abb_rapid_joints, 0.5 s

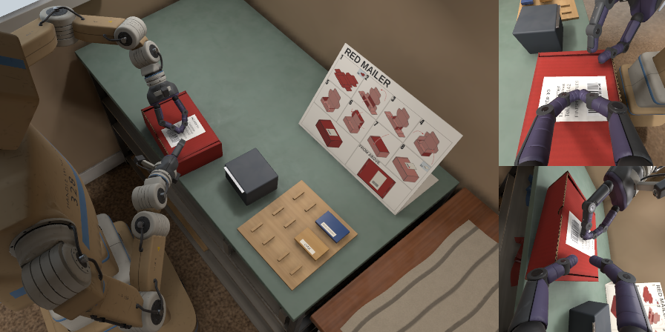R joints 16 12 -54 113 -5 -46 47, 391 69 860, 60 69 -41, 56 0 83, 17, tips 0 -14 145, 0 19 147. L joints 69 43 -73 89 -60 16 134, 425 144 847, 2 -70 -72, -100 -1 -1, 0, tips 0 2 144, 0 -7 146. Torso joints 453. Base. Camera 186 -701 1985, 27 46 -84, 87 -50 0
T_ROB_R: MoveAbsJ [16.2,11.9,-54.3,112.8,-5.3,-45.6,47.4], vmax, fine, tool0;
T_ROB_R: g_MoveTo 17.3;
T_ROB_R: Set_thumb [0.0,-14.5,145.1];
T_ROB_R: Set_index [0.0,19.4,146.9];
T_ROB_L: MoveAbsJ [68.8,43.4,-73.2,89.2,-59.5,15.6,133.6], vmax, fine, tool0;
T_ROB_L: g_MoveTo 0.0;
T_ROB_L: Set_thumb [0.0,2.1,144.1];
T_ROB_L: Set_index [0.0,-7.2,145.6];
Set_torso [453.3];
Set_base [0.0,0.0,0.0];

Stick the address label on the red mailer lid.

T_ROB_R: MoveAbsJ [15.8,12.0,-54.6,111.9,-4.2,-44.3,46.3], vmax, fine, tool0;
T_ROB_R: g_MoveTo 32.4;
T_ROB_R: Set_thumb [0.0,-29.0,147.4];
T_ROB_R: Set_index [0.0,19.3,147.0];
T_ROB_L: MoveAbsJ [65.5,49.2,-71.5,97.1,-59.0,14.7,135.0], vmax, fine, tool0;
T_ROB_L: Set_thumb [0.0,-4.6,140.1];
T_ROB_L: Set_index [0.0,7.8,138.6];
